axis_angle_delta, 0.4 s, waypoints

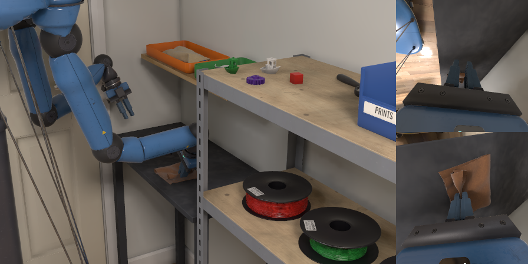R 518 -100 24, 3 52 -85, 5 85 52, 5. L 463 252 150, 29 -34 -89, 95 1 31, 17. Base. Camera -366 -1725 899, 47 81 -36, 86 -50 0

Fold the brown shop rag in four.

right position: 0.1 0.8 0.6; rotation: -1.00 0.04 0.03 12.9; gripper: 3.6
left position: 0.0 0.0 0.0
base: 0.0 0.0 0.0
